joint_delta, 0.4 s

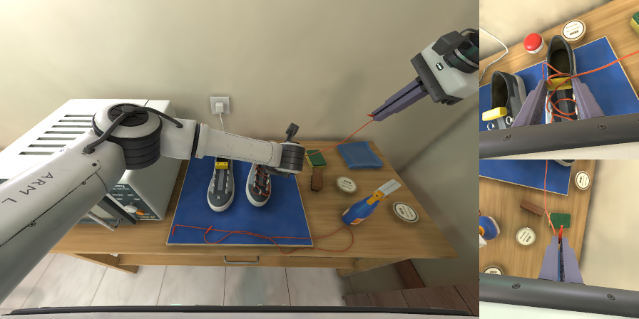R joints 89 63 -69 79 92 -90 -74, 564 -401 330, 30 19 -93, 95 -2 30, 5. L joints 85 -10 -110 75 -132 75 85, 561 -95 134, 64 5 -77, -15 -97 -20, 46. Torso joints 361. Base. Head 0 49. Camera 149 0 608, 66 0 -75, 0 -100 0

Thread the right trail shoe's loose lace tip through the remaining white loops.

R500501500501500500500495 L470527524522465487619497 B500500500 E500500
